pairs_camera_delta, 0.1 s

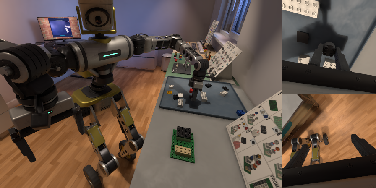R -213 122 366, -1 86 51, -70 36 -61, 110. L 327 21 878, -1 86 52, -24 50 -83, 30. Base. Camera 520, 1 -86 -51

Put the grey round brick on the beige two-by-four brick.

L: position x=+0 y=-9 z=-6 rotation rx=+0.0 ry=+0.0 rz=+0.1 grip=-11 | base forward=+0 left=+0 turn_left=+0.0
